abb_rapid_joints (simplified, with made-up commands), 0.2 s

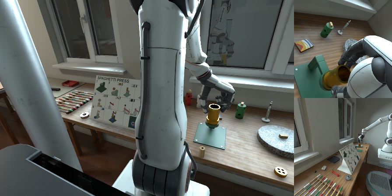R joints -4 0 125 -61 53 73, 543 -75 981, -4 -2 -100, 60 -80 -1, 57, tips 22 27 176, 34 106 178, 9 106 178, -14 57 94, -31 56 84. Torso joints 503. Base. Camera -169 -95 1397, 78 42 -46, 44 -90 -7
MoveAbsJ [-3.5,-0.3,125.3,-60.8,52.6,73.4], v10, fine, tool0;
g_MoveTo 57.1;
Set_thumb [21.6,27.3,176.2];
Set_index [34.1,105.9,177.7];
Set_middle [8.8,105.7,177.7];
Set_ring [-13.9,56.8,93.7];
Set_little [-30.6,55.5,84.2];
Set_torso [503.1];
Set_base [0.0,0.0,0.0];

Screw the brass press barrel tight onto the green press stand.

MoveAbsJ [-1.6,-3.0,128.2,-58.8,44.8,69.0], v60, fine, tool0;
g_MoveTo 41.6;
Set_thumb [21.6,37.3,176.2];
Set_index [34.1,95.9,177.7];
Set_middle [8.8,95.7,177.7];
Set_ring [-14.0,56.8,94.2];
Set_little [-30.5,55.6,83.9];
Set_base [0.0,0.1,0.0];
